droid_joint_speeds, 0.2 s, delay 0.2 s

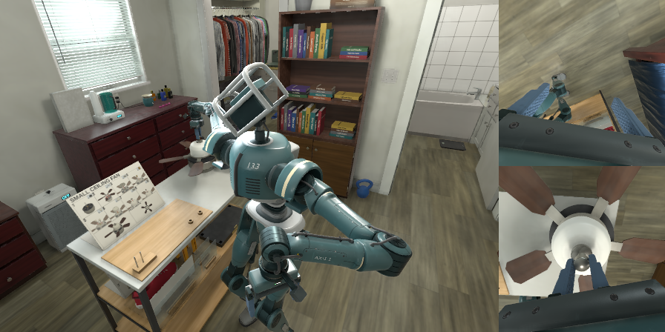R joints 66 128 -105 36 -54 83 -41, -159 -780 238, -1 1 -100, -81 -58 0, 25. L joints 56 81 -40 121 94 -106 107, 348 370 263, 1 0 -100, 93 -36 1, 110. Torso joints 433. Base. Camera 655 651 906, -57 -66 -49, -74 67 -4

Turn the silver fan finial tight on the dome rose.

[-0.16, -0.01, -0.15, 0.02, 0.29, -0.08, 2.01, 1.00, 0.00, 0.01, 0.00, 0.00, 0.00, 0.00, 0.00, 0.00, 0.000, 0.000, 0.000, 0.00]
